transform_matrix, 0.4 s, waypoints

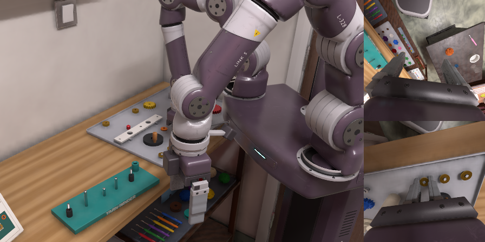R 186 -357 24, 0 0 -100, 82 57 0, 23. L 378 168 233, 0 0 -100, 0 100 0, 94. Base. Camera 623 717 743, -33 -81 -48, -93 36 5
right matrix: -0.573 0.819 -0.002 0.186 0.819 0.573 0.000 -0.357 0.001 -0.002 -1.000 0.024; gripper: 0.023
left matrix: -1.000 0.000 -0.002 0.378 0.000 1.000 0.002 0.168 0.002 0.002 -1.000 0.233; gripper: 0.094
base: 0.000 0.000 0.000

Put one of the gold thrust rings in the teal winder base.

right matrix: -0.573 0.819 -0.002 0.216 0.819 0.573 0.000 -0.338 0.001 -0.002 -1.000 0.050; gripper: 0.000
left matrix: -1.000 0.000 -0.001 0.378 0.000 1.000 0.001 0.168 0.001 0.001 -1.000 0.233
